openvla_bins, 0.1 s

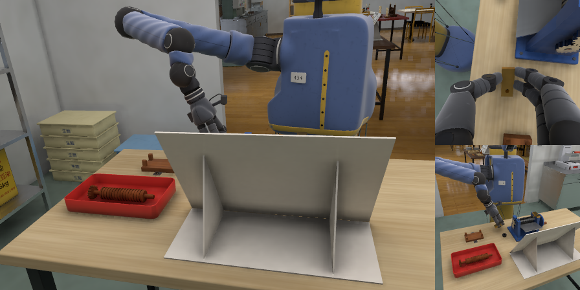R 23 14 1123, 48 84 25, -21 38 -90, 20, tips 0 -21 176, 15 21 178, -15 22 178. Camera 492, -7 -92 -38

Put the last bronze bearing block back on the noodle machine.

127 113 122 127 107 126 8 128 128 128 128 129 128 128 128 128
